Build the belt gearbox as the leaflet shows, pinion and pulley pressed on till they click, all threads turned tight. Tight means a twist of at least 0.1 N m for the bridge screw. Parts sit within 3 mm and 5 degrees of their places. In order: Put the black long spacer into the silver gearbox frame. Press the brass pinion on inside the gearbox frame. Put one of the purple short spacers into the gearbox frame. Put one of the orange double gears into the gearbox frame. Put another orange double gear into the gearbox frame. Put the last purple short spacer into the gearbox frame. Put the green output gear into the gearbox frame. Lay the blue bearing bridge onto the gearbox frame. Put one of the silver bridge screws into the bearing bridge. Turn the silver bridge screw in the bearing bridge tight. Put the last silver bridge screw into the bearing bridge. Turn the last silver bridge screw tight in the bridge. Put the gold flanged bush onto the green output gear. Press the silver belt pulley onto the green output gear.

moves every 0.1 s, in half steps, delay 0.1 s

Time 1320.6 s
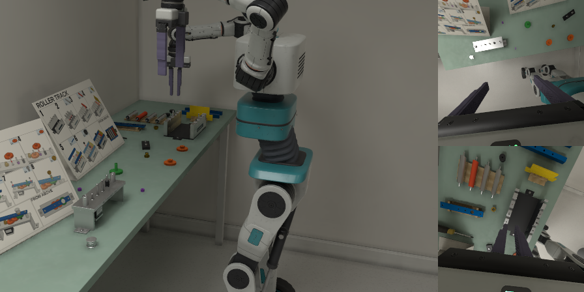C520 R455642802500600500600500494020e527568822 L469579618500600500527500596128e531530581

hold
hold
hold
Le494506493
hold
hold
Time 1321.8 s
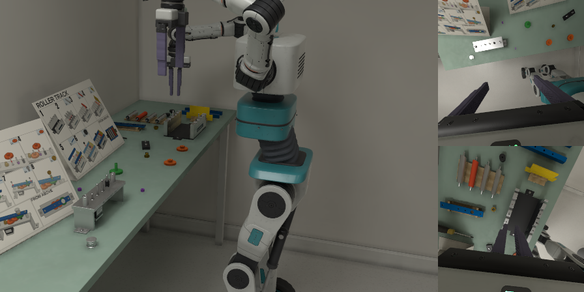C520 R455642802500600500600500494020e527568822 L468579617500600500527500596128e530532579

hold
hold
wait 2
Le495504496
hold
hold
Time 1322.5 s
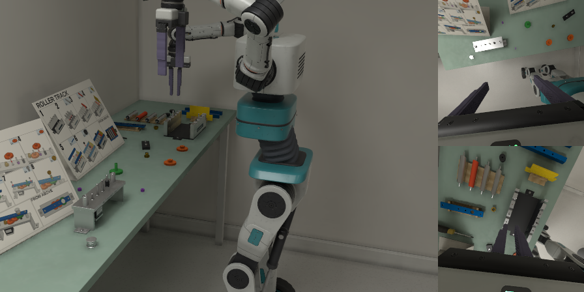C520 R455642802500600500600500494020e528568822 L469579618500600500527500596128e529533578

hold
hold
Le495506496
hold
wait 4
Le516480515
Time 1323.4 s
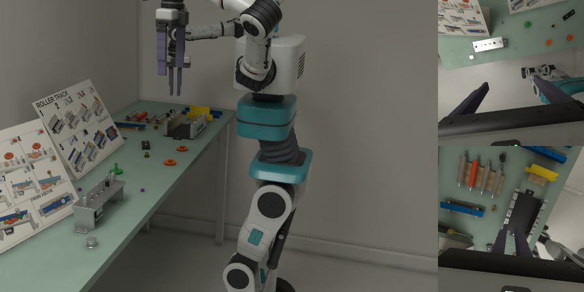C520 R455642802500600500600500494020e528568822 L469579618500600500527500596128e528534578

Le527468525
Le522476521
hold
hold
hold
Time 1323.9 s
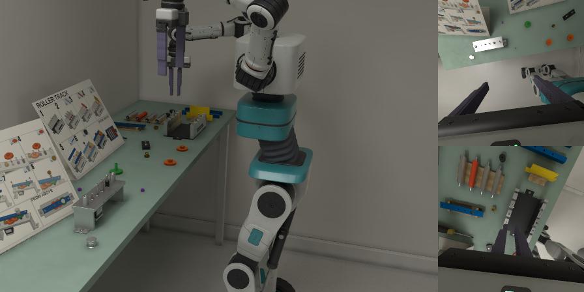C520 R455643802500600500600500494020e527568822 L469579618500600500527500596128e532529582

hold
Le496506494
hold
hold
hold
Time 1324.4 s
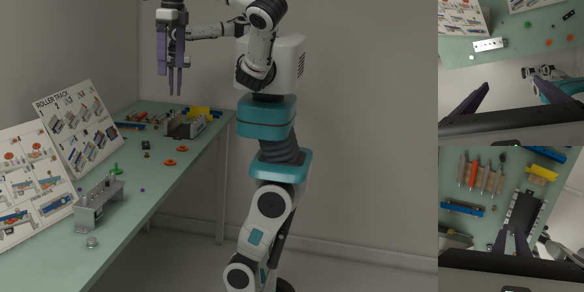C520 R455642802500600500600500494020e527568822 L468579618500600500527500596128e532530581

hold
Le493506495
hold
Le492508493
hold
hold
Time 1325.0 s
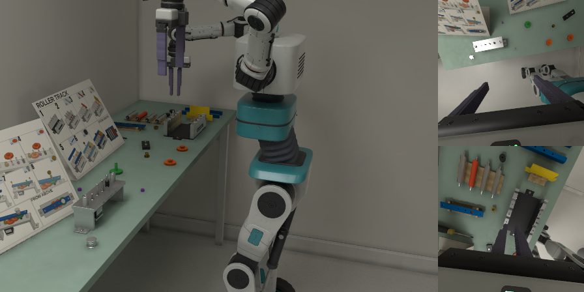C520 R455642802500600500600500494020e527568822 L469578618500600500527500596128e530531580

hold
hold
Le494508493
hold
hold
hold
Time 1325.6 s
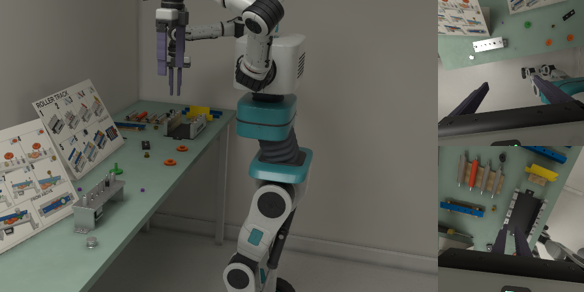C520 R455642802500600500600500494020e527568822 L468579618500600500527500596128e529533579

hold
hold
Le495506496
hold
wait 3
Le493506495
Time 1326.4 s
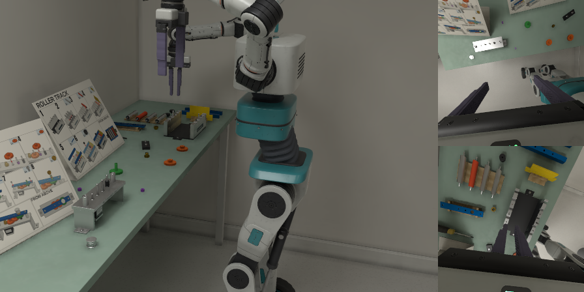C520 R455642802500600500600500494020e528568822 L469579618500600500527500596128e529533578

hold
hold
hold
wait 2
Le516482515
Le529468526
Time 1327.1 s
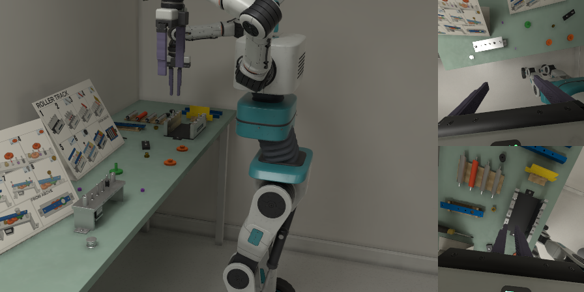C520 R455642802500600500600500494020e527568822 L468579618500600500527500596128e528534577

Le522474521
hold
hold
hold
hold
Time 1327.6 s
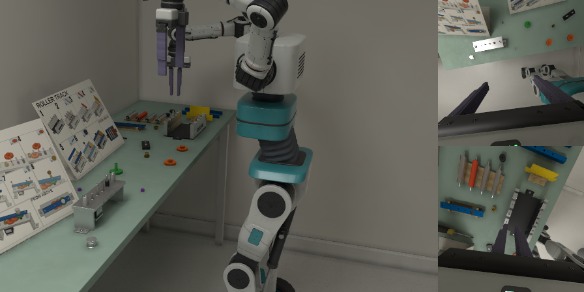C520 R455642802500600500600500494020e527568822 L468579617500600500527500596128e532529581

hold
hold
Le496508494
hold
hold
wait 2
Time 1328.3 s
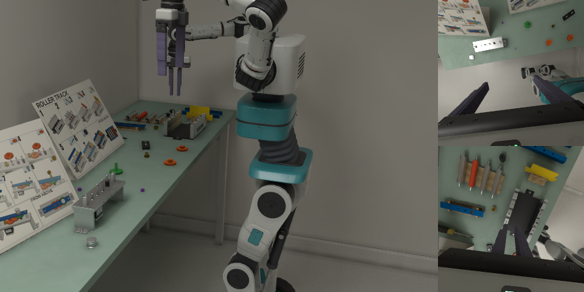C520 R455642802500600500600500494020e528568822 L468579618500600500527500596128e531530581

hold
Le494508493
hold
hold
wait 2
Le494506493
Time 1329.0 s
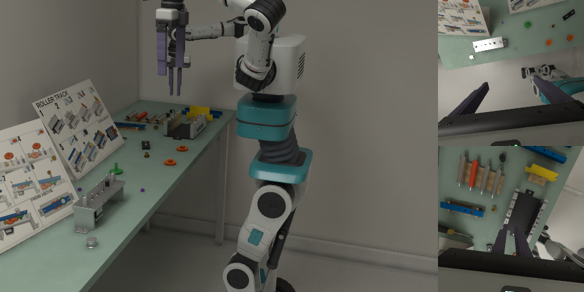C520 R455642802500600500600500494020e528568822 L469579618500600500527500596128e530531580

hold
Le494506493
hold
hold
hold
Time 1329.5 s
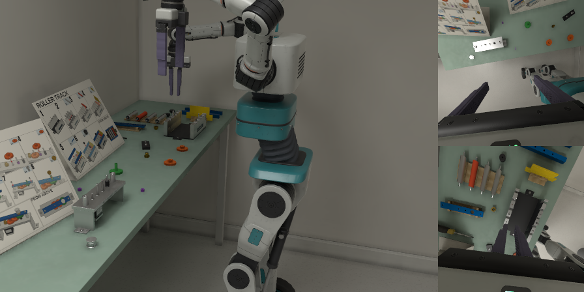C520 R455642802500600500600500494020e527568822 L468579618500600500527500596128e529532578

hold
Le495506496
hold
hold
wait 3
Le493506495
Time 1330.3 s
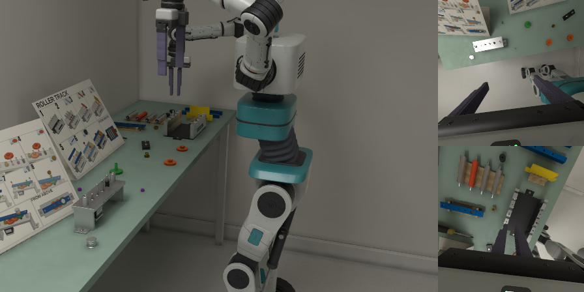C520 R455642802500600500600500494020e527568822 L469579618500600500527500596128e529533578

hold
hold
hold
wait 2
Le514484514
Le527470525
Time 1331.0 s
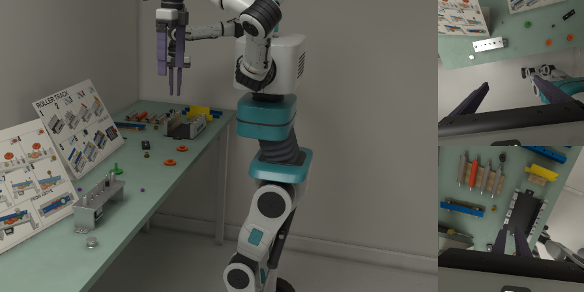C520 R455642802500600500600500494020e527568822 L468579618500600500527500596128e528534577

Le523474524
hold
hold
hold
hold
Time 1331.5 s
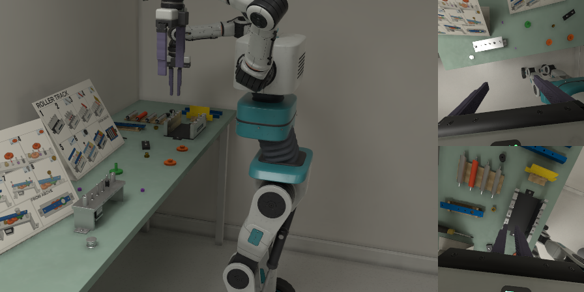C520 R455642802500600500600500494020e528568822 L468579618500600500527500596128e532529581

hold
Le494508493
hold
hold
hold
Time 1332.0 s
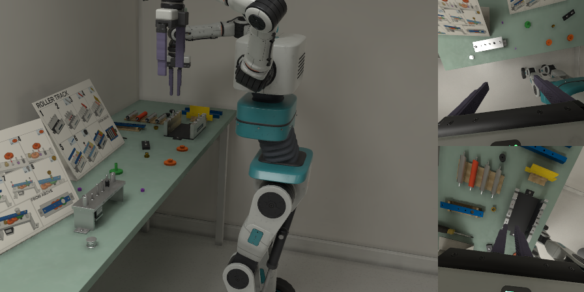C520 R455642802500600500600500494020e528568822 L468579618500600500527500596128e531530581

hold
hold
Le492508493
hold
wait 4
Le492508493
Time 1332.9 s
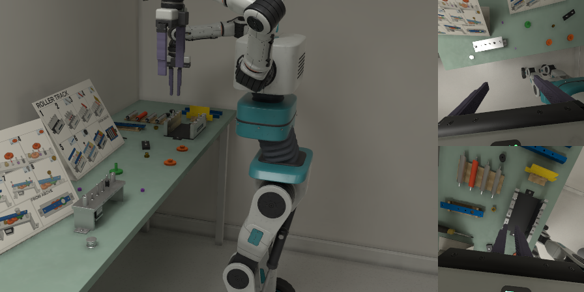C520 R455642802500600500600500494020e528568822 L469579618500600500527500596128e530531580

hold
hold
hold
hold
hold
Le494508493
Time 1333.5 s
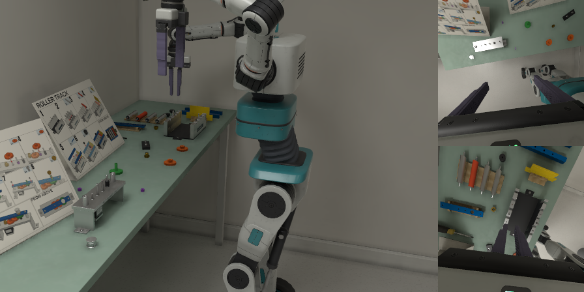C520 R455642802500600500600500494020e527568822 L468579618500600500527500596128e529532579

hold
hold
hold
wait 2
Le493506495
hold
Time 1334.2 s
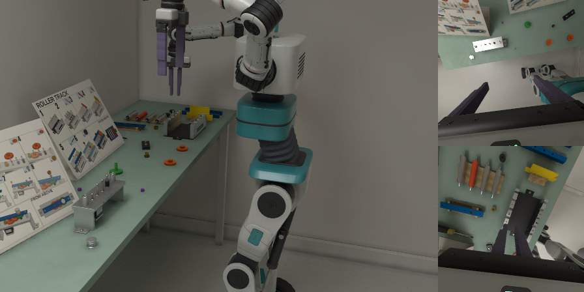C520 R455642802500600500600500494020e528568822 L469579618500600500527500596128e528533578

hold
hold
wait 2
Le514484514
Le527470525
Le523472524
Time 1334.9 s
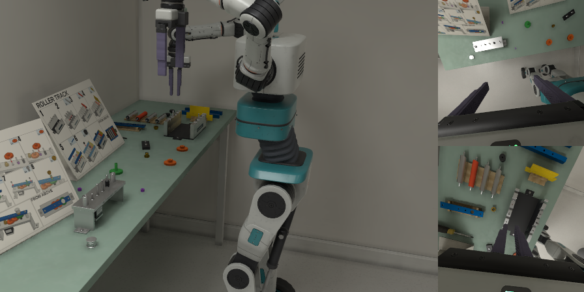C520 R455643802500600500600500494020e527568822 L468579617500600500527500596128e529533578

hold
hold
hold
hold
Le496506494
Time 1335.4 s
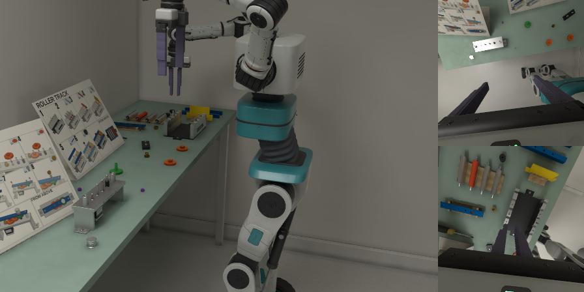C520 R455642802500600500600500494020e527568822 L468579617500600500527500596128e532529581

hold
hold
hold
Le494508493
hold
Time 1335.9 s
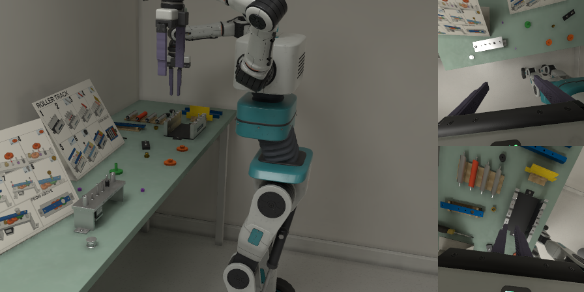C520 R455642802500600500600500494020e527568822 L468579618500600500527500596128e531530581

hold
hold
hold
Le494506493
hold
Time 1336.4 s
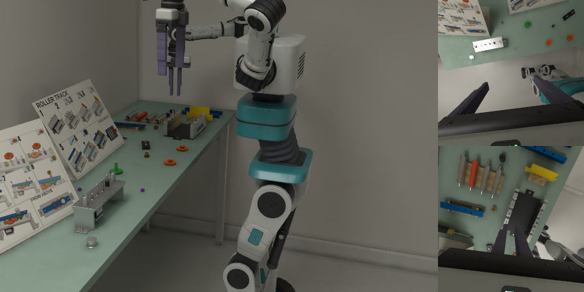C520 R455642802500600500600500494020e527568822 L469578618500600500527500596128e531531580

Le493508495
hold
hold
hold
hold
hold
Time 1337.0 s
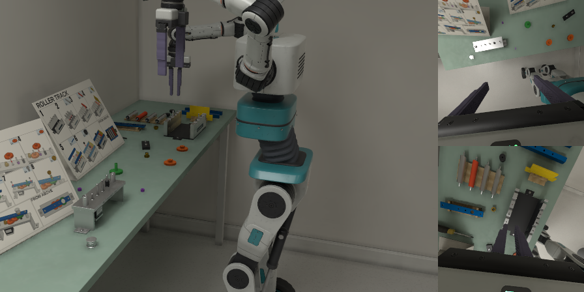C520 R455642802500600500600500494020e528568822 L468579618500600500527500596128e529533579

hold
Le494506493
hold
hold
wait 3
Le495506496
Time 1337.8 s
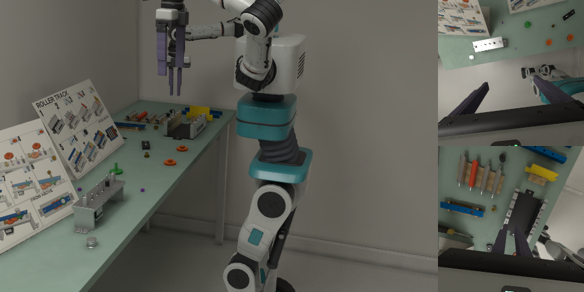C520 R455642802500600500600500494020e527568822 L469579618500600500527500596128e528533578

hold
hold
hold
hold
Le513486511
Le525472525
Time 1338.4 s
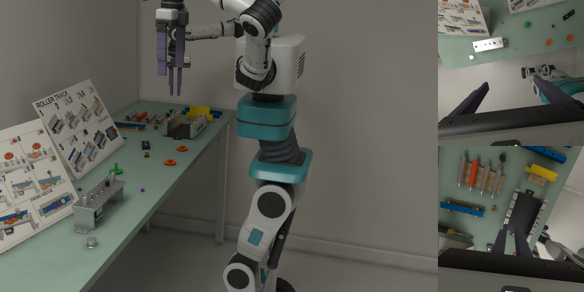C520 R455642802500600500600500494020e527568822 L469579618500600500527500596128e528534577

Le523472524
hold
hold
hold
hold
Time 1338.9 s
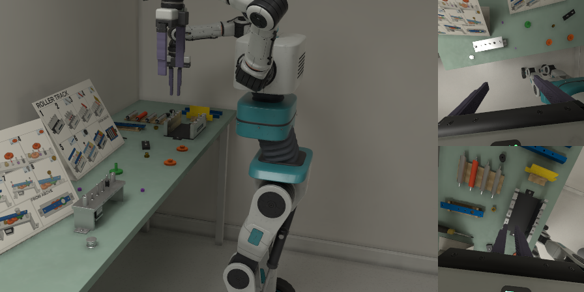C520 R455642802500600500600500494020e527568822 L468579617500600500527500596128e532529581

hold
hold
hold
Le494508493
hold
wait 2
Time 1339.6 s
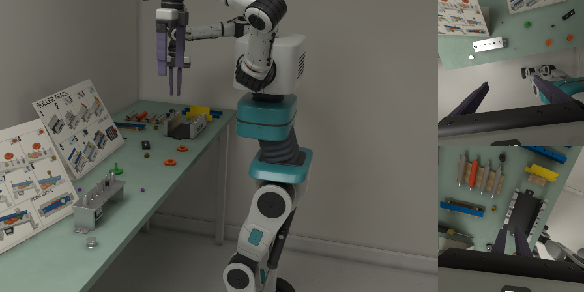C520 R455642802500600500600500494020e527568822 L468579618500600500527500596128e531530580

hold
hold
Le494506493
hold
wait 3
Le495506496
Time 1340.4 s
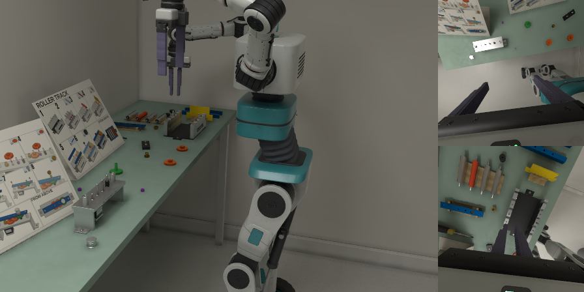C520 R455642802500600500600500494020e527568822 L469579618500600500527500596128e530531580

hold
hold
Le495506496
hold
hold
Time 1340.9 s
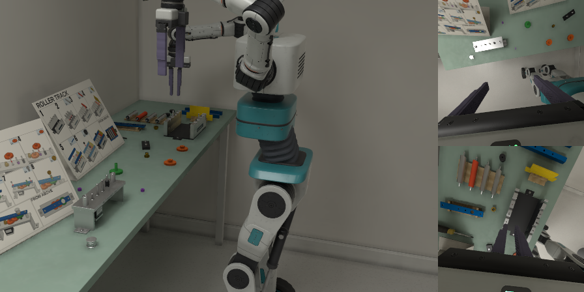C520 R455642802500600500600500494020e527568822 L469578618500600500527500596128e529532579

hold
hold
hold
Le493506495
hold
hold
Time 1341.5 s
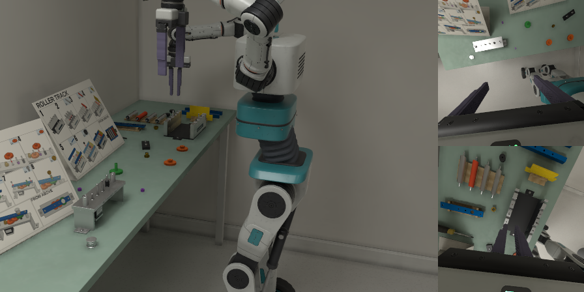C520 R455642802500600500600500494020e528568822 L469579618500600500527500596128e529533578

hold
hold
Le495506496
hold
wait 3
Le507492505
